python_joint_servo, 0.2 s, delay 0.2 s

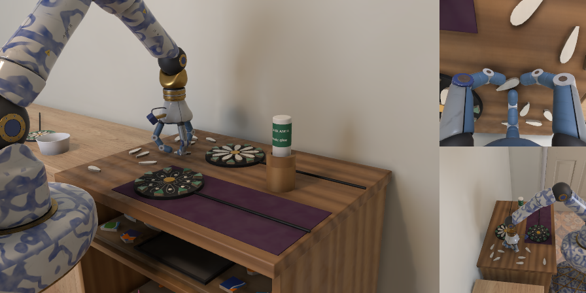R joints -9 38 0 95 0 47 -56, 552 77 6, 0 0 -100, 42 91 0, 28, tips 0 -22 133, 19 11 132, -19 11 132. Torso joints 489. Base. Camera -233 -760 391, 72 62 -31, 65 -76 -3
arm.servo_j([-0.149, 0.668, 0.007, 1.651, -0.004, 0.828, -0.980])
arm.gripper.move(0.028)
arm.move_thumb(0.000, -0.022, 0.133)
arm.move_index(0.019, 0.011, 0.132)
arm.move_middle(-0.019, 0.011, 0.132)
torso.move(0.489)
base.move(0.000, 0.000, 0.000)

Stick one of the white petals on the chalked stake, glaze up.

arm.servo_j([-0.150, 0.674, 0.007, 1.651, -0.004, 0.820, -0.978])
arm.gripper.move(0.015)
arm.move_thumb(0.000, -0.016, 0.132)
arm.move_index(0.013, 0.008, 0.132)
arm.move_middle(-0.012, 0.007, 0.132)
